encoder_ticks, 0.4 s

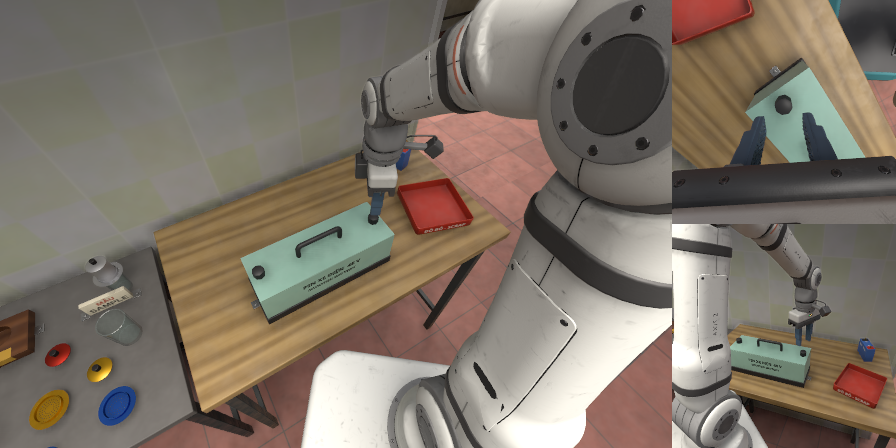R joints -21 6 121 0 52 103, 433 141 930, 0 0 -100, -99 -13 0, 39. Torso joints 387. Base. Head 8 53. Camera -2 161 1410, 60 9 -79, 14 -99 0
1810,2121,3429,2045,2640,3226,39,387,0,0,2048,2140,2646

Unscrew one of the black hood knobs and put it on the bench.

1812,2128,3432,2047,2631,3323,39,387,0,0,2048,2138,2645
